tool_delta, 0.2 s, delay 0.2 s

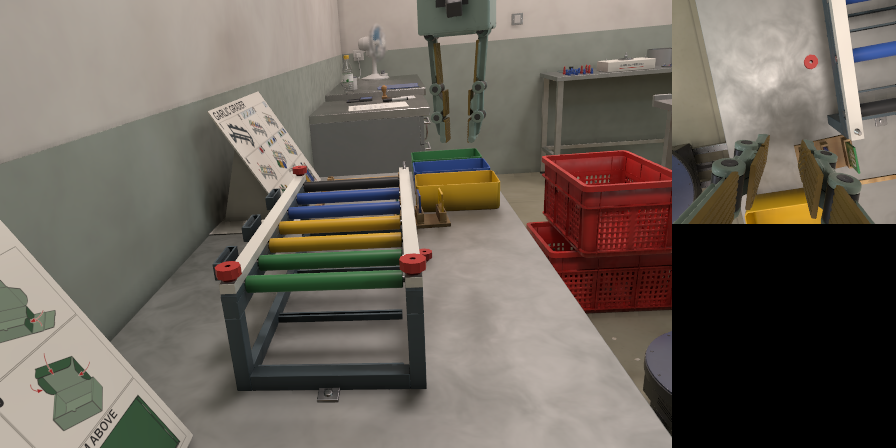R 208 164 957, 0 100 0, -91 0 41, 36. Base. Camera 372, -3 32 95, 100 9 0

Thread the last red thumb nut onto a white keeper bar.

R532502504498495444500 B500500500
